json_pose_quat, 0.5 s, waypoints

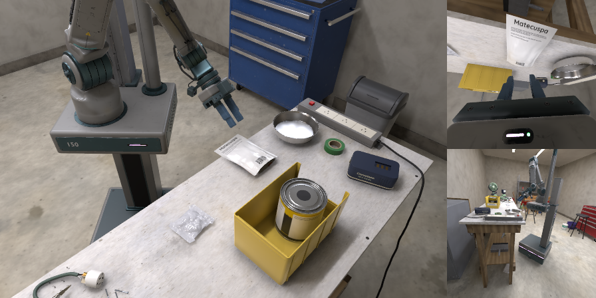R 153 430 1001, 46 56 -69, -85 51 -14, 34. Camera 933 396 1589, -74 0 -67, -1 100 1
{"arm": {"position": [0.153, 0.430, 1.001], "rotation": [0.372, -0.476, 0.786, 0.134], "gripper": 0.034}}

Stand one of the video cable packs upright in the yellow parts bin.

{"arm": {"position": [0.097, 0.407, 0.954], "rotation": [0.493, -0.522, 0.683, -0.134]}}
